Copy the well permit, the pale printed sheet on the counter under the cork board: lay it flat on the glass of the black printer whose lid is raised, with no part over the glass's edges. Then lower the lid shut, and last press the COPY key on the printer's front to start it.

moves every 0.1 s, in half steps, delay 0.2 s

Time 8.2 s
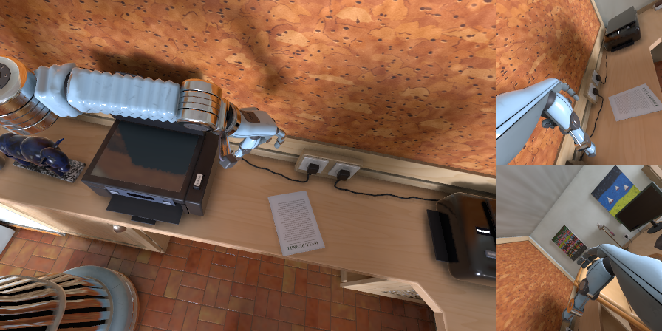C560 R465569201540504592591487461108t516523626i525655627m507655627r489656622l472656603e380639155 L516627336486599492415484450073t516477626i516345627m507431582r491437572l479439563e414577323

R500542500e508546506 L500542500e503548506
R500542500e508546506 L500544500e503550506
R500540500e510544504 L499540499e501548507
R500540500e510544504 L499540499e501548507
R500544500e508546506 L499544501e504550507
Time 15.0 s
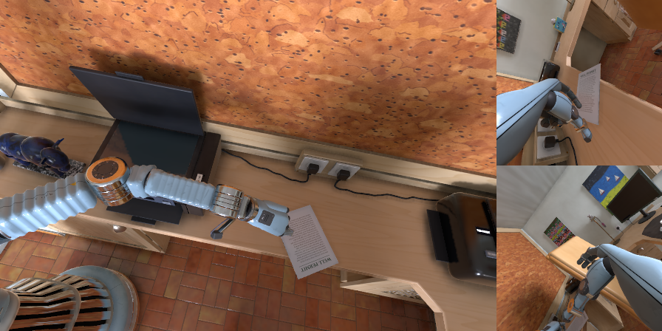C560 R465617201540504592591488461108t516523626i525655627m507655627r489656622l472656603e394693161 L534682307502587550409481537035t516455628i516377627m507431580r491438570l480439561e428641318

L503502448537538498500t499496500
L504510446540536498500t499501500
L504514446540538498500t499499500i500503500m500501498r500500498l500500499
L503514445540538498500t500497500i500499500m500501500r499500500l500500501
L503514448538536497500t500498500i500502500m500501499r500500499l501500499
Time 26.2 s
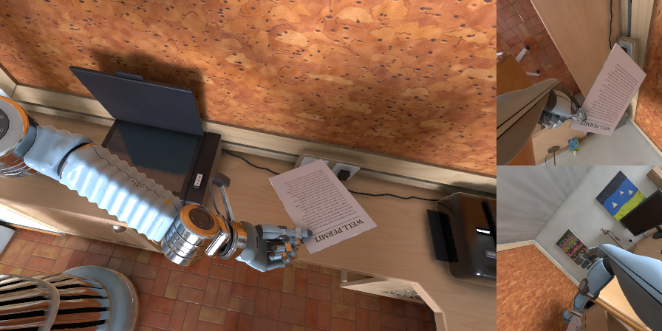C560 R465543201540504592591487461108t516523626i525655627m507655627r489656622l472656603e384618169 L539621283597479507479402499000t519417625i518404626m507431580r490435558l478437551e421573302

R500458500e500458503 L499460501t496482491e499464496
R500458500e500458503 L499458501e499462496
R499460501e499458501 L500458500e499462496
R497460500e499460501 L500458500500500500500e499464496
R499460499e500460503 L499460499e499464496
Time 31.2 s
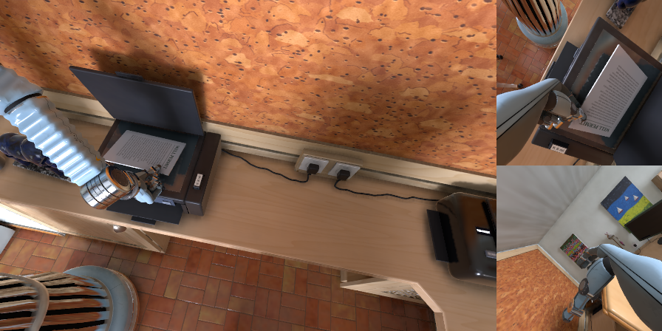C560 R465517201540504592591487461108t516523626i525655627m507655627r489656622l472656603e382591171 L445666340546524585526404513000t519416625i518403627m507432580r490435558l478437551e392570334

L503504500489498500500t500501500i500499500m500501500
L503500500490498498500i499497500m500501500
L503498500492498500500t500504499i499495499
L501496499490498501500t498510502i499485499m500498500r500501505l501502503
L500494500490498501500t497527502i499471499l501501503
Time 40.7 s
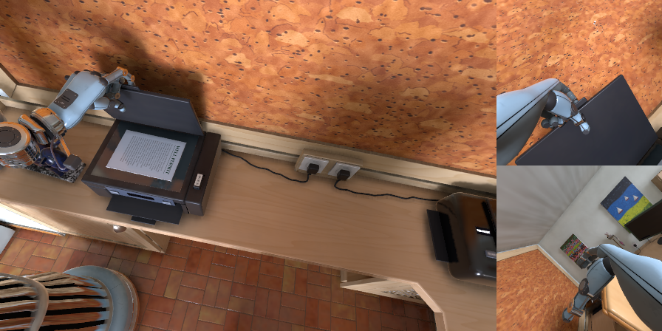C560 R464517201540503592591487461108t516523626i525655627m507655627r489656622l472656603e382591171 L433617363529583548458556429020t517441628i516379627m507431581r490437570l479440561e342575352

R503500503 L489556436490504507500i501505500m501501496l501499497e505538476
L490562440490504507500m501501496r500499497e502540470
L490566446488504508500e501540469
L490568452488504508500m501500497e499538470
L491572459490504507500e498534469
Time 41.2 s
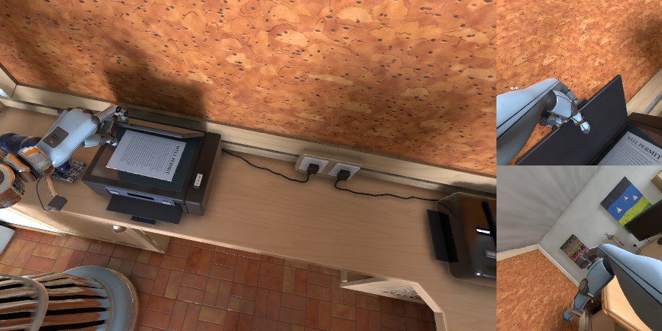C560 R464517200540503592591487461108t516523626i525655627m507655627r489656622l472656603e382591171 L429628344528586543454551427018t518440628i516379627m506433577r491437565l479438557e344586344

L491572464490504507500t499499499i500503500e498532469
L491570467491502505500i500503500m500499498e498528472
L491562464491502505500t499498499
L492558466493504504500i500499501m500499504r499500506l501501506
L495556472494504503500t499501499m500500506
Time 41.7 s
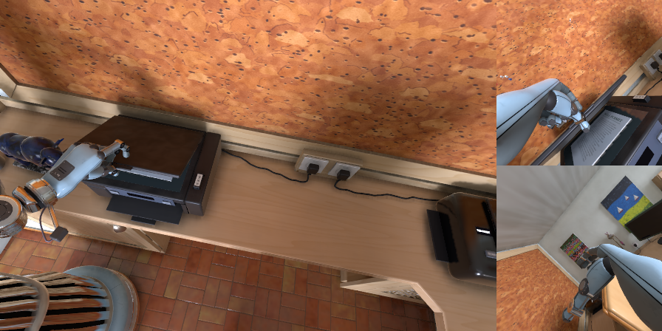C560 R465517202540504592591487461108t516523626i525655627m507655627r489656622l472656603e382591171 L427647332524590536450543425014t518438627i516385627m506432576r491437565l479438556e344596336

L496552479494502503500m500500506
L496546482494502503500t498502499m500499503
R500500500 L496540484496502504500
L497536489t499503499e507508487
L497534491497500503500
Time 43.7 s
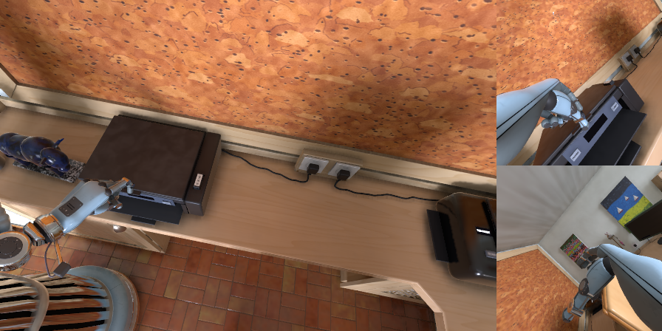C560 R465517201540504592591487461108t516523626i525655627m507655627r489656622l472656603e382591171 L427663315520594528446535424010t518435627i517386628m507430582r490437571l480439562e347605323

L503490486
hold
hold
Lm499500501
L500502500t499508499i500496500
L504512493501500499500t499518500i499484500
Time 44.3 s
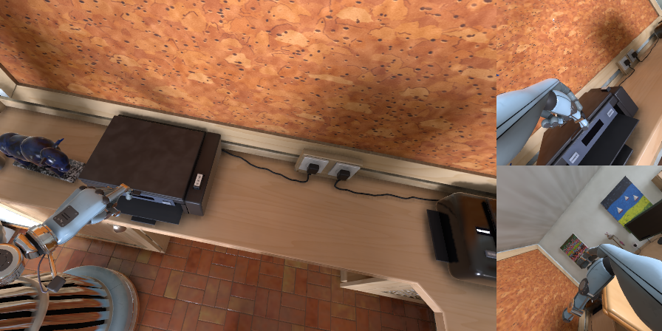C560 R465517201540504592591487461108t516523626i525655627m507655627r489656622l472656603e382591171 L429659309520594528446535424011t518435627i517384627m507430582r490437571l480439562e350607319

L509524483503498497500t499531499i500473500
L516544471504498499500t499531500i500471500
L525560460506498497500t499528498i500479500m501500500
L527570455506498494500i500487500m501500499
L529574458504498496500t500511499
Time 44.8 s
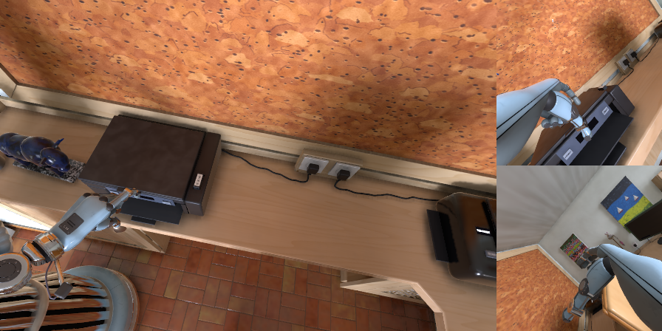C560 R465517201540504592591487461108t516523626i525655627m507655627r489656622l472656603e382591171 L431665306521593531447537424049t517459627i516358628m506431583r490437571l480439562e352610313

L530574477503500497500m500501499
L528568498501500499500
L521552519t500501500
L515534530
L509518530t500499500
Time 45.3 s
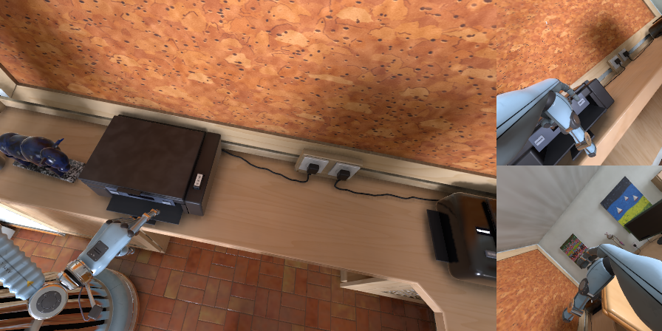C560 R465517201540504592591487461108t516523626i525655627m507655627r489656622l472656603e382591171 L440684298524590535449543425073t517477626i516345628m507431582r490437571l480439562e364613291

L506506524
L502500520
L501500516
L500500514
L501500516i500499499
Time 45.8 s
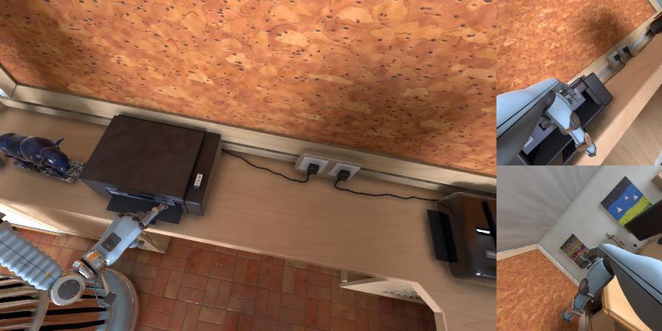C560 R465517201540504592591487461108t516523626i525655627m507655627r489656622l472656603e382591171 L443689305524591535449542425072t517477627i516345628m507431582r490437571l480439562e367612290

L502500514
L501502513i499496498
L500502511
R500498503 Li499493498
L500502511i499492497
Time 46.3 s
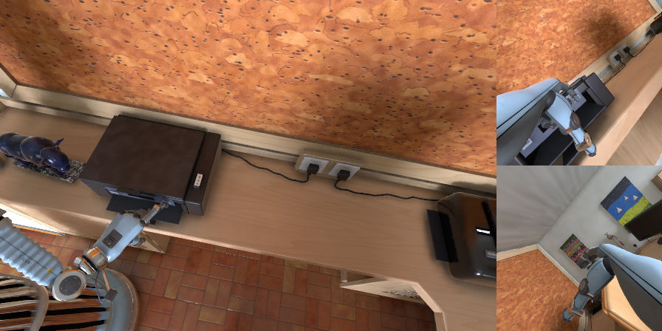C560 R465517201540503592591487461108t516523626i525655627m507655627r489656622l472656603e382591171 L443689307524590535449543425070t517477626i517349629m507431582r490437571l480439562e367612291

R500500503
Li499491497
L498502504i498490496
L497502494i498489496
L493498479i498490496
L492492460
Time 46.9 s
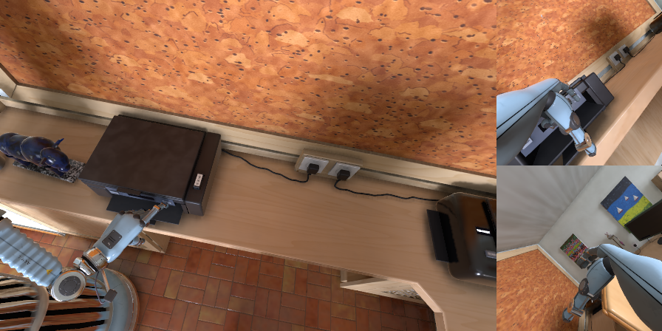C560 R465517201540504592591487461108t516523626i525655627m507655627r489656622l472656603e382591171 L443689306524591535449542425071t517477626i517346628m507431582r490437571l480439562e367612291

L490478449i500497498e499502490
R499500499 L492458445i501505502
R499500499 L491440447i501506503
L491432450i501505502
L492442463
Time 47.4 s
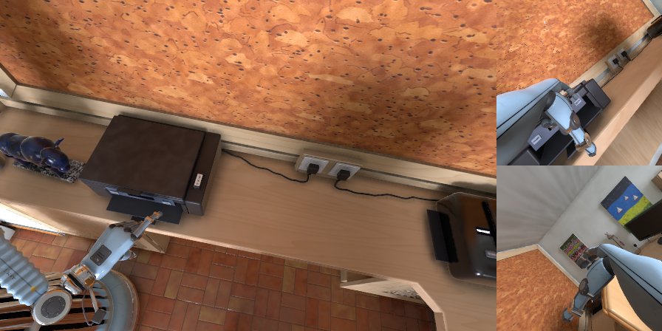C560 R465517201540504592591487461108t516523626i525655627m507655627r489656622l472656603e382591171 L441683294524591535449542425074t517477626i516341626m507431582r490437571l480439562e366612289

L495462477503500500500
L497482489
hold
L499498501
hold
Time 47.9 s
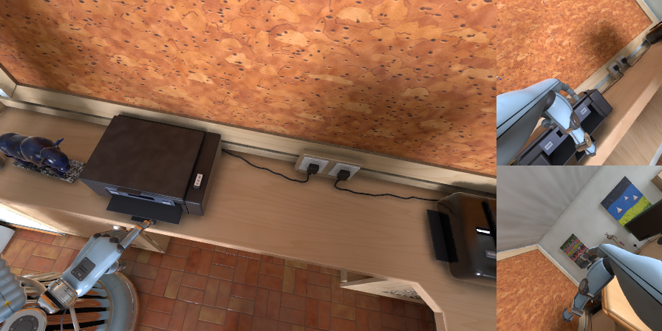C560 R465517201540504592591487461108t516523626i525655627m507655627r489656622l472656603e382591171 L439672287523591535449542425072t517477626i516345627m507431582r490437571l480439562e363613291

hold
L500500500
hold
hold
hold
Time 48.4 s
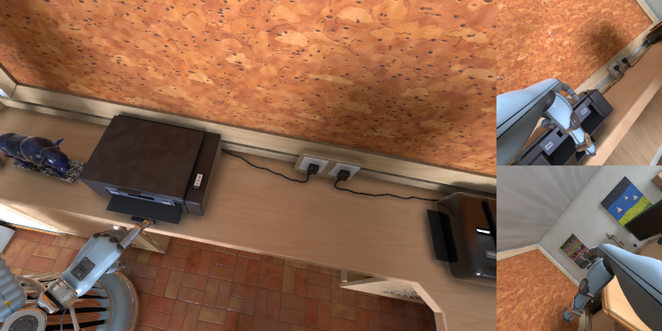C560 R465517201540504592591487461108t516523626i525655627m507655627r489656622l472656603e382591171 L439672287524590535449543425072t517477626i516345627m507431582r490437571l480439562e363613291

hold
hold
hold
hold
hold
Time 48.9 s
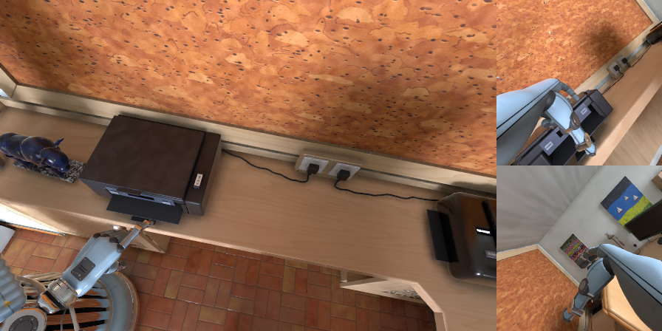C560 R465517201540504592591487461108t516523626i525655627m507655627r489656622l472656603e382591171 L439672287524590535449543425072t517477626i516345627m507431582r490437571l480439562e363613291

done
